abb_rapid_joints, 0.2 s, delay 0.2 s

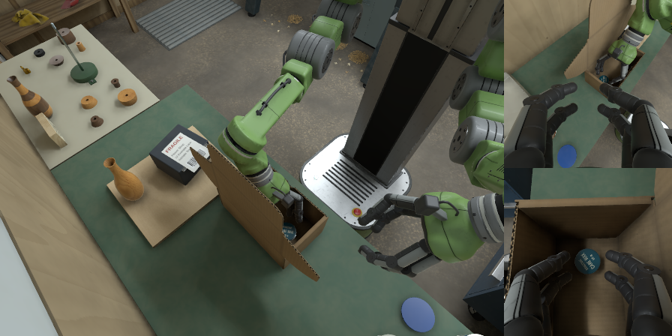R joints -17 31 50 19 64 -110 55, 624 95 904, 0 50 -87, 100 0 0, 52, tips 18 -34 147, 18 34 146, -18 34 146, -18 -34 146. L joints 25 15 69 54 115 -158 113, 593 261 1111, 43 -51 -75, -77 -64 0, 32, tips 18 24 146, 18 -24 146, -18 -24 146, -18 24 146. Torso joints 652. Base. Camera 828 266 1610, -31 -41 -86, -75 66 -5
T_ROB_R: MoveAbsJ [-17.1,31.3,49.9,19.5,64.2,-110.5,55.4], vmax, fine, tool0;
T_ROB_R: g_MoveTo 52.4;
T_ROB_R: Set_thumb [18.4,-34.0,146.5];
T_ROB_R: Set_index [18.4,34.3,146.5];
T_ROB_R: Set_middle [-18.4,34.2,146.5];
T_ROB_R: Set_ring [-18.4,-34.3,146.3];
T_ROB_L: MoveAbsJ [25.4,15.3,69.4,53.8,114.6,-157.8,112.6], vmax, fine, tool0;
T_ROB_L: g_MoveTo 32.1;
T_ROB_L: Set_thumb [18.4,24.2,146.4];
T_ROB_L: Set_index [18.4,-23.9,146.3];
T_ROB_L: Set_middle [-18.4,-23.9,146.3];
T_ROB_L: Set_ring [-18.4,23.6,146.1];
Set_torso [651.6];
Set_base [0.0,0.0,0.0];

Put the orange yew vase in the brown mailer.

T_ROB_R: MoveAbsJ [-14.3,25.0,67.0,20.4,72.2,-122.1,67.5], vmax, fine, tool0;
T_ROB_R: g_MoveTo 52.8;
T_ROB_R: Set_index [18.4,34.9,146.5];
T_ROB_R: Set_middle [-18.4,33.9,146.4];
T_ROB_R: Set_ring [-18.4,-34.2,146.5];
T_ROB_L: MoveAbsJ [25.4,15.2,69.6,53.8,114.7,-157.9,112.7], vmax, fine, tool0;
T_ROB_L: g_MoveTo 32.4;
T_ROB_L: Set_thumb [18.4,24.0,146.0];
T_ROB_L: Set_index [18.4,-23.8,146.2];
T_ROB_L: Set_middle [-18.4,-23.8,146.2];
T_ROB_L: Set_ring [-18.4,23.9,146.2];
Set_base [-0.1,0.1,0.0];
